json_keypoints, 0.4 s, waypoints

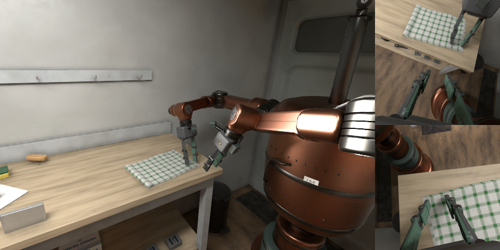R 340 -457 44, -4 27 -96, 99 16 0, 45. L 381 -247 133, 5 -43 -90, -99 -13 0, 45. Camera 880 291 558, -53 -78 -33, -84 55 5
{"right": {"points": [345.3, -489.0, 159.0, 307.7, -461.8, 43.6, 372.3, -451.4, 43.6]}, "left": {"points": [374.2, -195.2, 241.4, 348.3, -251.2, 133.4, 413.0, -242.9, 133.3]}}

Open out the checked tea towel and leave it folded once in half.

{"right": {"points": [347.5, -485.9, 150.1, 309.9, -458.6, 34.7, 374.5, -448.2, 34.7]}, "left": {"points": [373.9, -195.5, 241.4, 348.1, -251.4, 133.4, 412.8, -243.1, 133.3]}}
